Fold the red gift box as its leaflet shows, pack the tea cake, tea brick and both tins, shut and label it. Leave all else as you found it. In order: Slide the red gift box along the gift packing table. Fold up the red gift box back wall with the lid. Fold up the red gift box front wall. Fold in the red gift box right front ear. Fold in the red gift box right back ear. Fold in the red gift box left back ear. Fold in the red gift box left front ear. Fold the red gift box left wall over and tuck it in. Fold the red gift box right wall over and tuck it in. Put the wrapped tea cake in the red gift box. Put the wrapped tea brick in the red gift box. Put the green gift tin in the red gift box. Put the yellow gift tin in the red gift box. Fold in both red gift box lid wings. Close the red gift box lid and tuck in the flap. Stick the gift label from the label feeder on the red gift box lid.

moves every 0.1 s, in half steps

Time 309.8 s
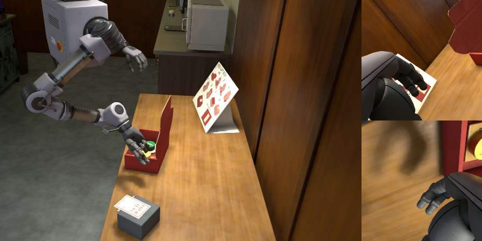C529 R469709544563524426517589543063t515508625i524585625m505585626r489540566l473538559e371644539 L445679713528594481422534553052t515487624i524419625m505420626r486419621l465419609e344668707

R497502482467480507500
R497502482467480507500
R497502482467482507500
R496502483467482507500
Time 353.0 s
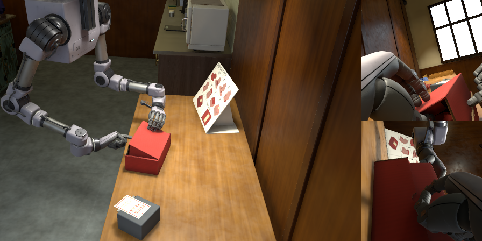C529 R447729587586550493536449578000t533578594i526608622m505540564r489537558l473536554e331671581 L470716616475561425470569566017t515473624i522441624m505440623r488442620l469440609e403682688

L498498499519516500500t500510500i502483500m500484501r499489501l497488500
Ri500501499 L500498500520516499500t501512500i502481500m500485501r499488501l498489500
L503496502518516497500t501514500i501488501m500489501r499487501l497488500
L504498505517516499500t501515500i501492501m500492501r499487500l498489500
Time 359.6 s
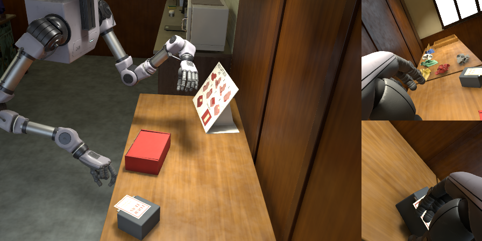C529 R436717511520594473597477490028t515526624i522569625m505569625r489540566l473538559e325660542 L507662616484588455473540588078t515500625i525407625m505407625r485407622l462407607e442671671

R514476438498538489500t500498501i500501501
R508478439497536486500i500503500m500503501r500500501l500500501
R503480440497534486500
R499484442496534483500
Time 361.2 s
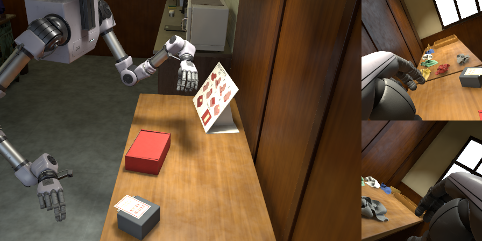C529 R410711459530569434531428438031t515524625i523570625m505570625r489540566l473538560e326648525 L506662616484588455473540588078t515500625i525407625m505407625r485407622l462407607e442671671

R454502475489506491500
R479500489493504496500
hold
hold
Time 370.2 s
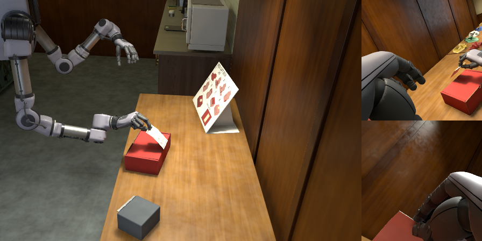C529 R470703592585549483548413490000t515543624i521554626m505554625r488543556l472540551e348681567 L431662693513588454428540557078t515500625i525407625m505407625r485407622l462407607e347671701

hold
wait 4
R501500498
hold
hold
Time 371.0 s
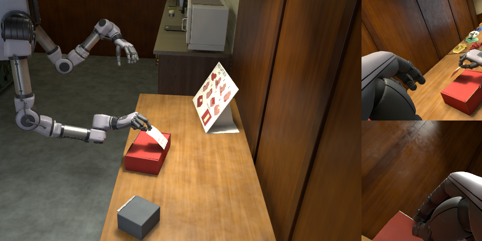C529 R471703591585549483548413491000t515543624i521554626m505554625r488543556l472540551e348681567 L431662693513588454428540557078t515500625i525407625m505407625r485407622l462407607e347671701

hold
R487506501
R476514504500502500500
R472522506
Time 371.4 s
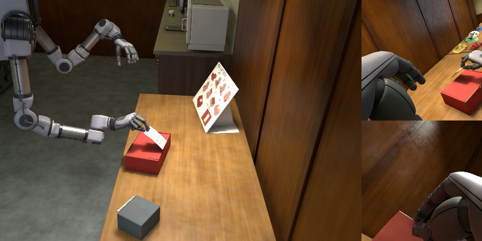C529 R467705592585549483548413490000t515543624i521554626m505554625r488543556l472540551e346681567 L431662692513588454428540557078t515500625i525407625m505407625r485407622l462407607e347671701

R475524505
R478524505
R481526504
R483528504501500503500
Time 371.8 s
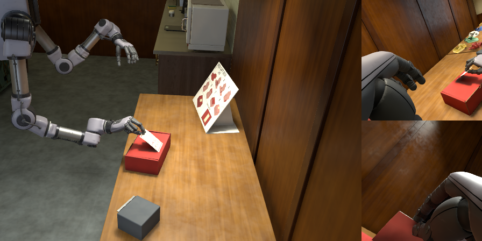C529 R463710593585549483548413490000t515543624i521554626m505554625r488543556l472540551e343681569 L431662693513588454428540557078t515500625i525407625m505407625r485407622l462407607e347671701

R485532502501500506500
R486534503503500507500
R488534504502500508500
R492530502502500508500
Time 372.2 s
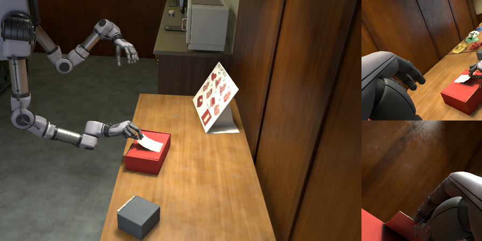C529 R460717594583554483553416489000t515543624i521554626m505554625r488543556l472540551e341681570 L431662693513588454428540557078t515500625i525407625m505407625r485407622l462407607e347671701

R494524501502500508500
R497516501
hold
R500500500t503508497i499493497m500497499
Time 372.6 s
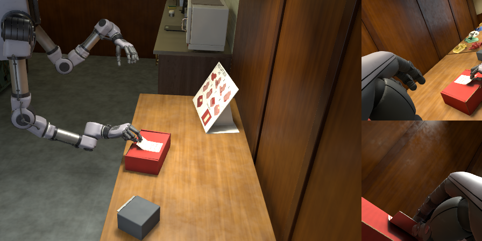C529 R459720594581556484555417489000t515543624i521554626m505554625r488543556l472540551e341681570 L431662692513588454428540557078t515500625i525407625m505407625r485407622l462407607e347671701

hold
Rt502506498i500495498m500498499
R504498498501500503500t500502500i500498500m500499500
R508496495501500506500t499500500i500501500m500501500
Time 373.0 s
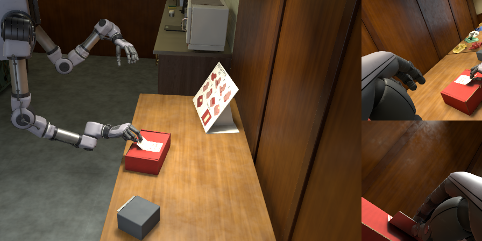C529 R460720593580557484556418488000t515542625i521554626m505554625r488543556l472540551e341681570 L431662693513588454428540557078t515500625i525407625m505407625r485407622l462407607e347671701

R509494496501500510500t499500500i500501500
R509494496502500515500t500499500i500501500m500501500
R509494496505500522500i500501500m500502500
R509494496506500528500t500496500i500503500m500503500
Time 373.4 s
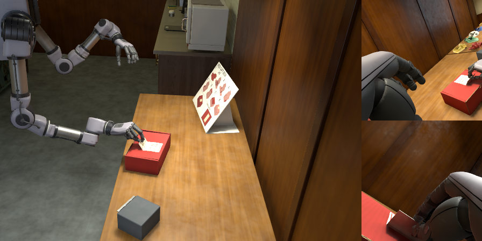C529 R462719593572568485567427486000t516541624i521555626m505556625r488543556l472540551e341681570 L431662693513588454428540557078t515500625i525407625m505407625r485407622l462407607e347671701

R511494498507500530500t499491500i501507500m500507500r500499503l500499502
R512494496506502535500t499485499i501509500m500510500r500499505l500499504
R515496495505502537500t499480499i501510500m500511500r500499505l500499505
R515500495507500538500t499478499i501511500m500512501r500499505l500499505
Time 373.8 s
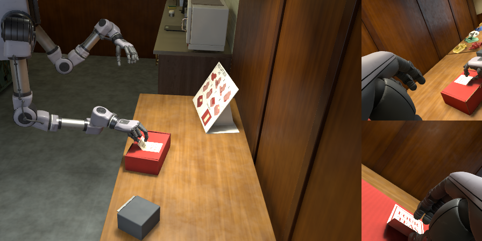C529 R464719592553584489583446483026t516526623i522566626m505568625r488542561l473539555e341682576 L431662693513588454428540557078t515500625i525407625m505407625r485407622l462407607e347671701

R515500495507500538500t499479498i501511499m500511500r500499505l500499504
R514502497507500538500t499481498i501511500m500511500r500499504l500499503
R514504500507500538500t499482498i501511500m500511500
R514504500507500538500t499485498i501511500m500511500
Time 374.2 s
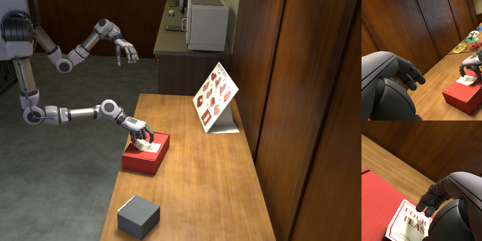C529 R466720592528596495594471481064t515502621i523580626m505582625r489540565l473538559e349682581 L431662693513588454428540557078t515500625i525407625m505407625r485407622l462407607e347671701

R515504498506500539500t500487499i501511500m500511500l500500501
R514506497506500539500t500489499i501511500m500511500
R514508497507500538500t501490500i501509500m500509500r500500501
R511508498508500536500t501494500m500505500
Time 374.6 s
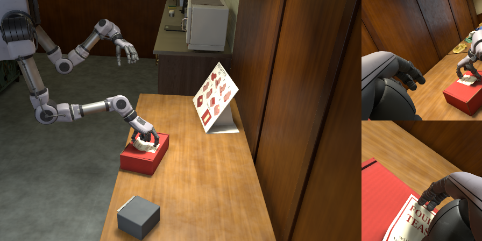C529 R468721592504600499598496480087t515491621i525592626m505594625r489540566l473538560e362681581 L431662692513588454428540557078t515500625i525407625m505407625r485407622l462407607e347671701

R508506498506500528500t501499501m500501500
R504506498503500518500t500507502
R498508499502500511500t500509503
R493510500502500508500t500513503i500497500m500497500r500500499l500500499
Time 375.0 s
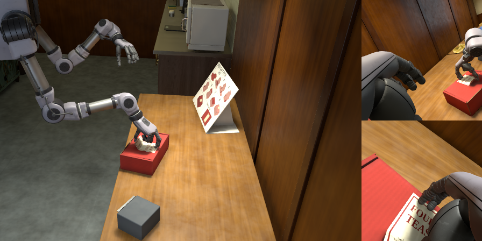C529 R469722591490599502598510480085t515494623i525594625m505594625r489540566l473538560e370679580 L431662692513588454428540557078t515500625i525407625m505407625r485407622l462407607e347671701

R490510501t500513502i500496500m500496500r500500497l500500497
R490510501t500508501i500497500m500497500
Rt500503500i500499500m500498501r500500497
R497508498t500499500i500499501r500500497l500500498
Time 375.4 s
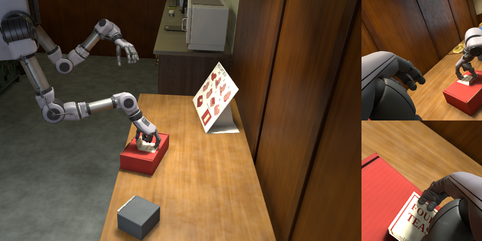C529 R468722591489599503597511481073t516505625i525593625m505592625r489541563l473538557e370679580 L431662692513588454428540557078t515500625i525407625m505407625r485407622l462407607e347671701

R508508488t500497500m500501501
R517508477l500500499
R520508472i500502500r500500501l500500501
R513510475t500498500r500500502
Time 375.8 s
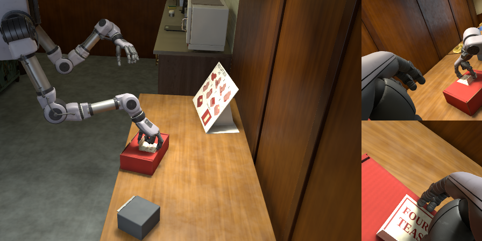C529 R472721588489599503597512481073t515502625i524590626m505591625r489540562l473538556e373678578 L431662692513588454428540557078t515500625i525407625m505407625r485407622l462407607e347671701

R485510490t500497499i500505499m500503500r500500505l500500504
R454510501i501506499m500504500
R435512508m500502500
R430512512i500500499
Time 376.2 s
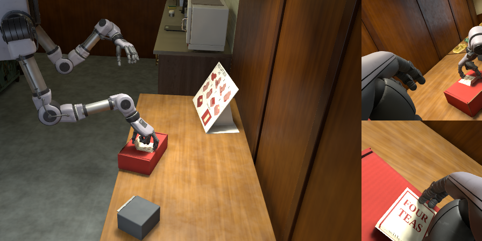C529 R464721588489599502598511481083t515500624i525596625m505600624r489540566l473538559e367679576 L431662692513588454428540557078t515500625i525407625m505407625r485407622l462407607e347671701

R426514515i500499500m500495501
R426514515m500493501
R432514518m500491502
R443514523m500490502
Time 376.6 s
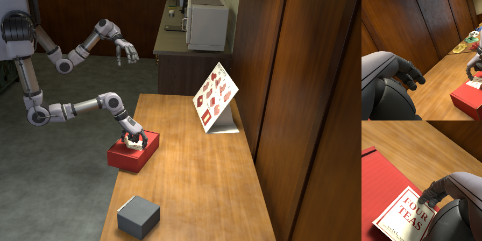C529 R452722591490599502598510480083t515500624i525595625m505601624r489540566l473538560e354682579 L431662692513588454428540557078t515500625i525407625m505407625r485407622l462407607e347671701

R467514536m500488502
R491514544m500487502
R518514535
R537514516m500492501
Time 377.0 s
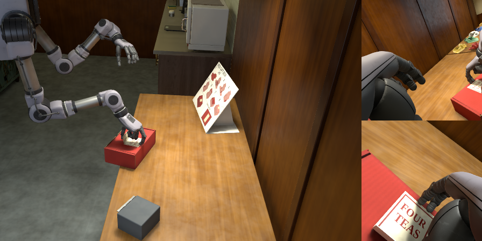C529 R453722598490599502597510480075t515500624i524590626m505588625r489540566l473538560e353682586 L431662692513588454428540557078t515500625i525407625m505407625r485407622l462407607e347671701

R551512502
R559512493i501506500m500502501
R564510489m500504501
R564510486i501510499m500506501
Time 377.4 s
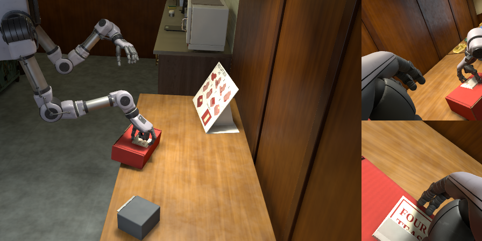C529 R465722596488599502597512481075t515498624i525593626m505583625r489540566l473538560e366680585 L431662692513588454428540557078t515500625i525407625m505407625r485407622l462407607e346671701

R558508487i501507499m500508501
R552504488t500501501i500501500m500509500
R533496493i500498500
Rm500503499
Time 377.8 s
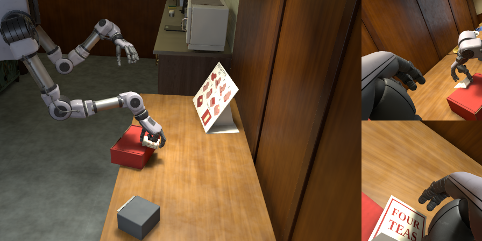C529 R474722594487599503597513481080t515499625i525595625m505594626r489540566l473538560e376677584 L431662692513588454428540557078t515500625i525407625m505407625r485407622l462407607e347671701

R498502499
Rt499500500
hold
hold
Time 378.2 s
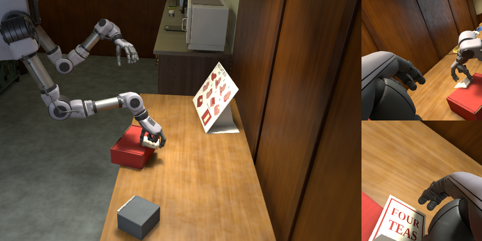C529 R474722594488599503597513480080t515500625i525594625m505595625r489540566l473538560e376677584 L431662692513588454428540557078t515500625i525407625m505407625r485407622l462407607e347671701

R500500500
R497498501499500497500t500498499i500495500m500496500
R494496501499500494500i499494500m500495500
R492496502498500492500i499494500m500495500
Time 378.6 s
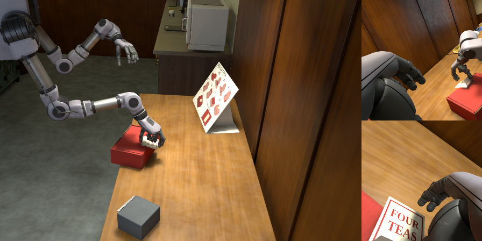C529 R473722594489599502597511480077t514499624i524590625m505591625r489540566l473538560e375677584 L431662692513588454428540557078t515500625i525407625m505407625r485407622l462407607e347671701

R493496503499500490500t501499500i499494500m500495500
R493496503498500492500i499494500m500495500
R492494502498500492500i499494500m500495500
R492494502498500489500i499495500m500495500
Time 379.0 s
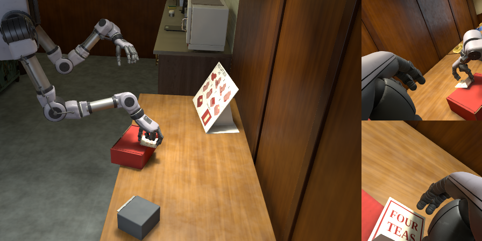C529 R472721595496600501598504480072t515498624i524583625m505585625r489540566l473538560e370679584 L431662693513588454428540557078t515500625i525407625m505407625r485407622l462407607e347671701

R492498502498500489500i499495500m500495500
R492498502498500492500i500495500m500495500
R492498502498500492500i500495500m500495500
R493498500498500492500i500495500m500495500
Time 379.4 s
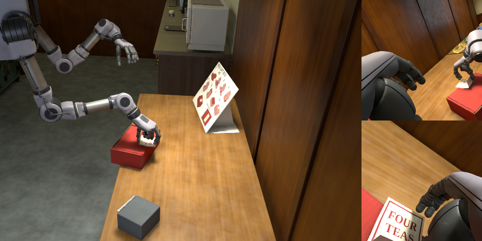C529 R471720595503600499598497480066t515498624i523577625m505579625r489540566l473538560e366680584 L431662692513588454428540557078t515500625i525407625m505407625r485407622l462407607e347671701

R492500502i500496500m500495500
R494500501i500496500m500495500
R494500501i500496500m500495500
R494500501i500496500m500495500
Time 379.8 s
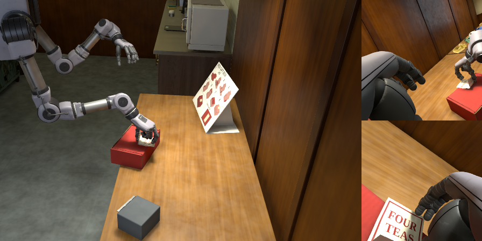C529 R469720595505600499598495480059t515498624i523571625m505572625r489540566l473538560e363680585 L431662692513588454428540557078t515500625i525407625m505407625r485407622l462407607e347671701

R493500503i500496500m500495500
R494500501i500496500m500495500
R494500501i500496500m500495500
R493502500i500496500m500495500
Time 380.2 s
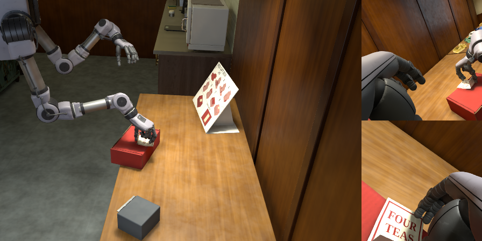C529 R468720596505600499598495480053t515498624i522566625m505566625r489540566l473538560e362681585 L431662692513588454428540557078t515500625i525407625m505407625r485407622l462407607e347671701

R492502502i500496500m500495500
R492502502i500496500m500495500
R494500501i500496500m500495500
R494500501i500496500m500495500
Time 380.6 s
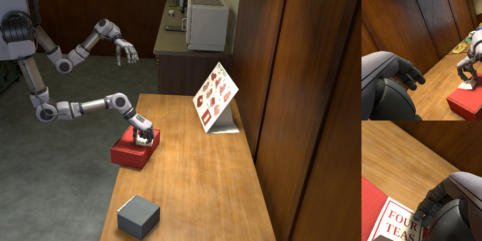C529 R466720596505600499598495480048t515498624i522562625m505561625r489540566l473538560e361681585 L431662692513588454428540557078t515500625i525407625m505407625r485407622l462407607e347671701

R494500501i500496500m500495500
R494500501i500495500m500495500
R494500501i500495500m500495500
R494500501i500495500m500495500
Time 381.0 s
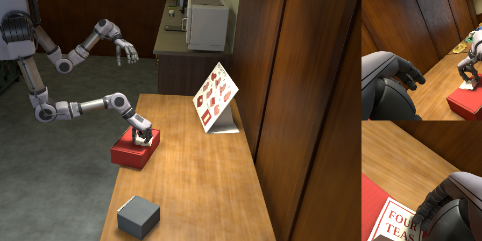C529 R465720596505600499598495480042t515498624i521555625m505554626r489540566l473538560e359681585 L431662692513588454428540557078t515500625i525407625m505407625r485407622l462407607e347671701

R492500502i500495500m500496500
Rt500504500i500499499m500499499
R496502500t500509501i500499499m500498498r500500498l500500499
Rt500513501i500498498m500497497r500500497l500500497
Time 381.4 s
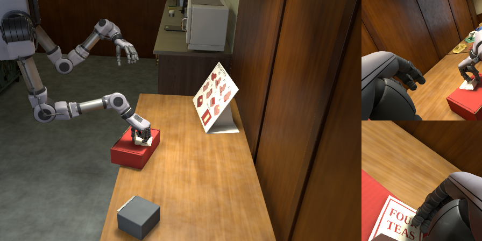C529 R464721596505600499598495480033t515503625i521553624m505550624r489541565l473538559e358681585 L431662692513588454428540557078t515500625i525407625m505407625r485407622l462407607e347671701

R500500500t500511501i500497499m500497498r500500497
Rt500510500i499494499m500494499r500500497l500500498
Rt500511499i499491499m500493500r500500497l500500498
R500498500t500511498i499492498r500500497l500500498
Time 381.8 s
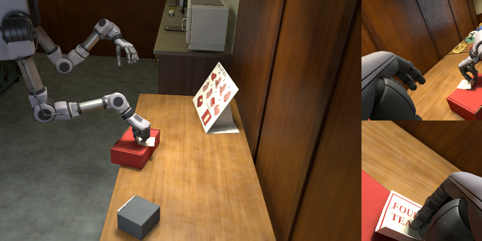C529 R464720596505600499598495480012t515517625i520545624m505543623r489541561l473538556e358681585 L431662692513588454428540557078t515500625i525407625m505407625r485407622l462407607e347671701

R500492500t500510498r500500497l500500498
R500486500t500508498r500501497l500500498
R500482500t500505499r500501497l500501498
R500480500l500501498
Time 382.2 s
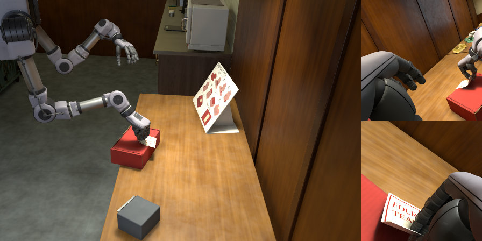C529 R464718596505600499598495480000t515526623i520541622m505542623r488541558l473538554e358681586 L431662692513588454428540557078t515500625i525407625m505407625r485407622l462407607e347671701

R500476500t500498501i500502501m500501500r500501498l500501498
R500478500t500494501i500503502m500502501r500501500l500501499
R500482500t500495501r500500501l500501500
R500490500t500498501r500500502l500500501
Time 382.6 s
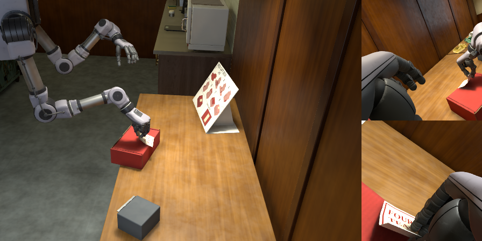C529 R464713596505600499598495480007t515522624i520545624m505543623r488542557l472539552e359681586 L431662692513588454428540557078t515500625i525407625m505407625r485407622l462407607e347671701

R500496500t500502500i500499499
Rt500503499i500498499m500499499r500501500
Rt500504499r500500499l500501499
Rt500504499i500499500m500498499r500500498
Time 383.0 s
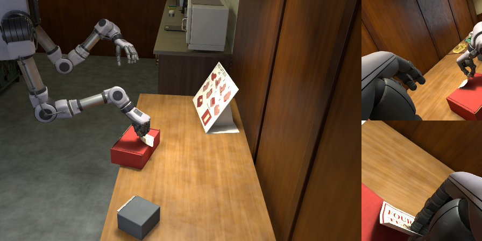C529 R464713596505600499598495480003t516525623i520543623m505543623r488542557l472540552e359681586 L431662692513588454428540557078t515500625i525407625m505407625r485407622l462407607e347671701

Rt500504499i500498499
Rt500501500i500499500r500501499l500500499
R500494500t500495501i500502501m500502501
R500486500r500500502l500499501
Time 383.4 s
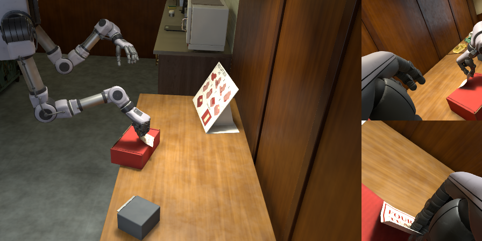C529 R464712596505600499598495480003t516525623i520543623m505542623r488543556l472540551e359681586 L431662692513588454428540557078t515500625i525407625m505407625r485407622l462407607e347671701

R503476499500504500500t500497501r500499502l500499502
R504466498500512500500t500501500r500499502
R504462498500520500500t500503500i500499500m500499500
R501462498500524500500t500503499i500498499r500500499l500501499
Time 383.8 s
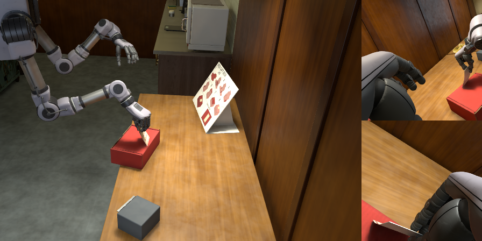C529 R465705596505600499595495470003t516525624i520543623m505543624r488542558l473539553e361680588 L431662692513588454428540557078t515500625i525407625m505407625r485407622l462407607e347671701

R499468497500526500500t500504499i500498499m500498499
R499476497500526500500t500504499i500498499r500501498l500501498
R501488498500520500500t500499500i500501500m500501500
Rt500495501i500502501m500502501r500500501l500499500
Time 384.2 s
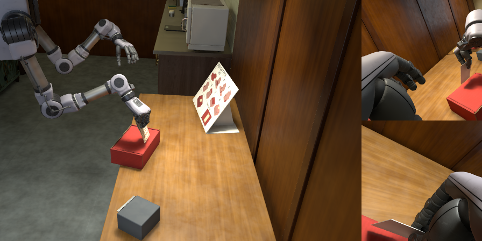C529 R465701595505600498589495455000t516527623i520542622m505542623r488543556l472540551e364680593 L431662693513588454428540557078t515500625i525407625m505407625r485407622l462407607e347671701

Rl500499502
Rr500499502
Rt500501500
Rt500502500i500499500m500499500
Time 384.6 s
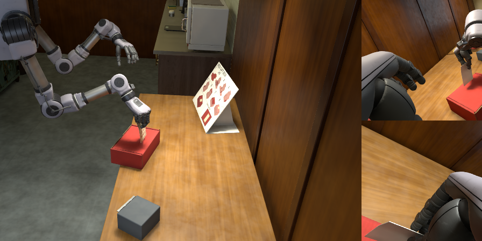C529 R465701595505600498589495455005t516524624i520544623m505544624r488542558l472539553e364679593 L431662692513588454428540557078t515500625i525407625m505407625r485407622l462407607e347671701

Rt500504499i500499499m500499499r500500499l500500499
Rt500504499i500498499m500498499r500501498l500501498
R498500496t500505499i500499500m500498499
R499500487500502500500t500499500i500503501m500500501 B500501503
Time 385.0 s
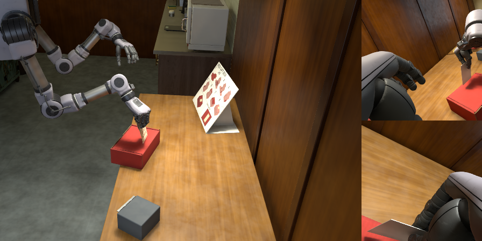C529 R464701595505600498589495455000t516528623i520541622m505542623r488543557l472540551e364680593 L431662693513588454428540557078t515500625i525407625m505407625r485407622l462407607e347671701

R498500477500504500500t500497501m500502501 B500502508
R498500470500504500500t500495501i500503501r500499501l500499501 B500504512
R496500462500506500500r500499502l500499502 B499505515
R496500455500508500500t500499500 B499506518
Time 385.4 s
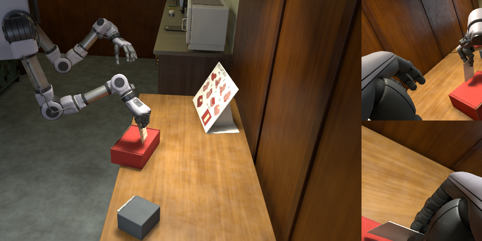C529 R465701595505600498589495455006t515523624i520544623m505544624r488542558l472539553e365680589 L428662698514588455426540554078t515500625i525407625m505407625r485407622l462407607e344671703

R493500448500508500500t500502499i500499500m500499499 B499506520
R495500445500508500500t500504499r500500499l500500499 B499507522
R495500445500508500500t500504499i500498499m500498499r500501498l500501498 B499507522
R494500446499508502500t500504499i500498499 B499506521
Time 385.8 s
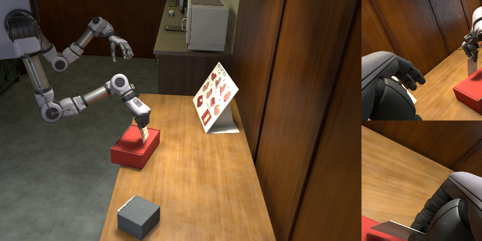C529 R465701595505600498589495456000t516527623i520542622m505542623r488543557l472540552e366680583 L422662708517588455423540549078t515500625i525407625m505407625r485407622l462407607e338671707

R496500447499508502500t500499500i500501500m500500501 B499506520
R497500453500508500500t500496501i500503501m500502501l500500501 B499505518
R496500462500506500500r500499502l500499502 B499505515
R496500469500504500500t500497501 B499504511
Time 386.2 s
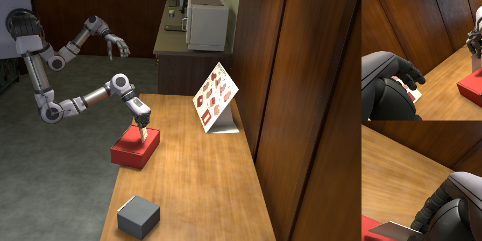C529 R465701595505600498589495456004t516525623i520544623m505543624r488543557l472540552e368679577 L417662714519588456420540545078t515500625i525407625m505407625r485407622l462407607e332671710

R499500480500504500500t500500501i500499500 B500502508
R499500490t500502500m500499500
Rt500504499i500498499m500498499r500500499l500500499
Rt500504499i500498499r500501498l500501498
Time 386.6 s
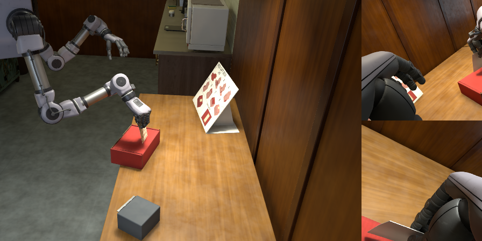C529 R465701595505600498589495455003t516526624i520543623m505543624r488542558l472539553e369678575 L416662716520588457420540544078t515500625i525407625m505407625r485407622l462407607e331671711

hold
Rt500498501i500501501m500501501
Rt500495501i500502501m500502501r500500501l500500501
Rr500499502l500499502
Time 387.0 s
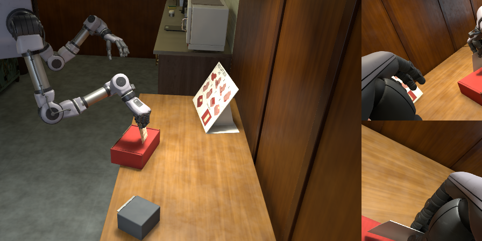C529 R465701595505600498589495455004t515524624i520544623m505543624r488543557l472540552e369678575 L416662716520588457420540544078t515500625i525407625m505407625r485407622l462407607e331671711

Rt500498500
Rt500501500i500499500m500499500
Rt500503499m500499499
Rt500504499i500498499m500498499r500500499l500500499
